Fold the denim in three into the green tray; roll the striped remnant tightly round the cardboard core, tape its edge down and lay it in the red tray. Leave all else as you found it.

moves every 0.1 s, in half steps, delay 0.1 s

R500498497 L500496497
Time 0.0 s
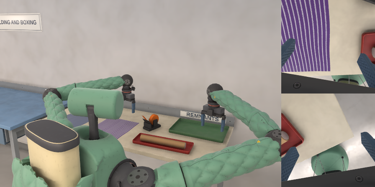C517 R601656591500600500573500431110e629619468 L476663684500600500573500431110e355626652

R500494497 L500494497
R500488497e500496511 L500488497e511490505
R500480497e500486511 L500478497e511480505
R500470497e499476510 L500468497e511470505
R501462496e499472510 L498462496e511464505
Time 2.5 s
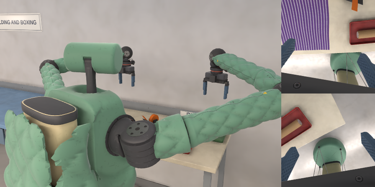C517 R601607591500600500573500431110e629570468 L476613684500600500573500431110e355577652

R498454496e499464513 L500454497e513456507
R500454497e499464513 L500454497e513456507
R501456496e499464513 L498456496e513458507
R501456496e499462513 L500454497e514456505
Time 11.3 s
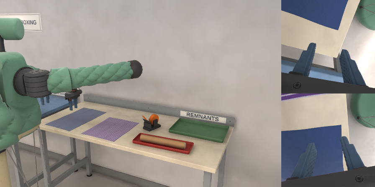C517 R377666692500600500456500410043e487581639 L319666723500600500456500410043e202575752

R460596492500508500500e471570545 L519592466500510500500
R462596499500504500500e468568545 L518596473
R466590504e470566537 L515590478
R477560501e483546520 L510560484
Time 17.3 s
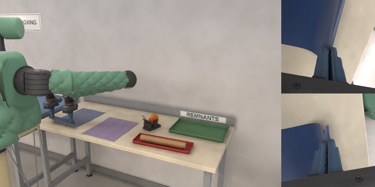C517 R371689702500600500450500413002e479596650 L328689727500600499450500413003e217585759

R535424559e504450498 L535426559
R540428566 L541426567
R541428570 L543428571e528462508
R544428575 L543426574
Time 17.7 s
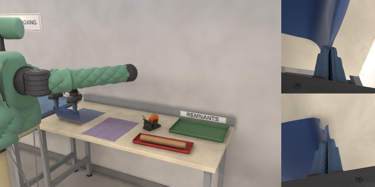C517 R378673714500600500450500413002e480586649 L336674738500600499450500414003e219576759

R544426575 L543426574
R544428573 L543428571
R543426574 L544428573e538472509
R544426575 L544426575e544470509
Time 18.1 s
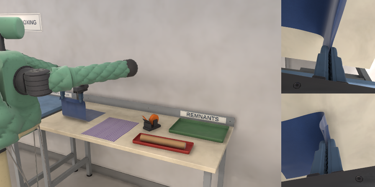C517 R388657732500600500450500413002e480576649 L346657756500600499450499414003e225567760

R543428574e485472519 L543426574e547474509
R544430570e482472522 L543428571e547480509
R543428571e479476525 L543426571e554480510
R541426573e477480527 L544426573e554482510
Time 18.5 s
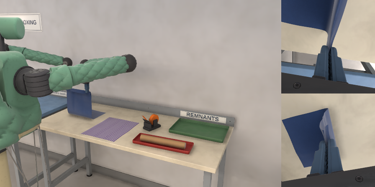C517 R396644746500600500450500413002e478570651 L354644770500600499450499414003e230562761

R543428571e474482530 L543428571e560482510
R544426573e471482533 L543428574e561484508
R544428573e465482536 L544426573e568484510
R543428571 L544426573e568482507
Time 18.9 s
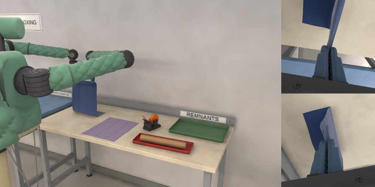C517 R406628764500600500450500413002e473563657 L364628788500600499450499414003e242556762

R544426573 L543428571
R543426571 L541428570
R544426570 L544426570
R547430556 L548428557e589486502
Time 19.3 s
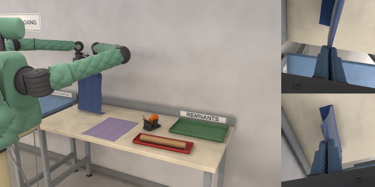C517 R415613779500600499450499413002e466558663 L373613803500600499450499414003e254551763

R552428544 L552426544e595482499
R560426527 L559424526e595482496
R562426510 L562426510e595484494
R568428490 L568428490e595484491
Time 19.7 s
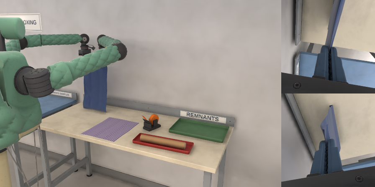C517 R427599788500600500450499413002e463552665 L385599812500600499450499414003e269545761

R572430477 L572428474e596484486
R577430466 L577430463503498500500e599482484
R578428459500498500500 L578430456e599484481
R580428454 L580428454e603482476
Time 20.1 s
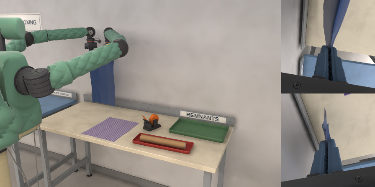C517 R442585783500600500450500413002e467546657 L399585807500600500450500413003e283538757

R578432456 L577430454e603484474
R578430456 L578432453e607486469
R578428456 L578430453500498500500e611488465
R575430456 L574430454e609490461
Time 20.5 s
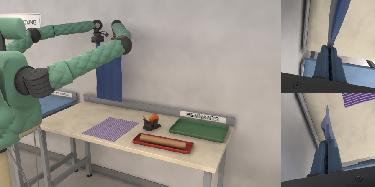C517 R458571774500600500451500413002e472541648 L416571798500600500451500413003e300532751

R568434460 L568434457e608492459
R543458475 L542460474e581502470
R512480490499498499500 L512484490
L492496503
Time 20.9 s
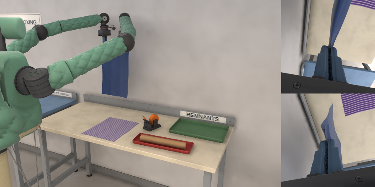C517 R471560767499600500451500413002e474538644 L429560790500600500451500413003e310528745

hold
R494498500
hold
R498496493 L498494493
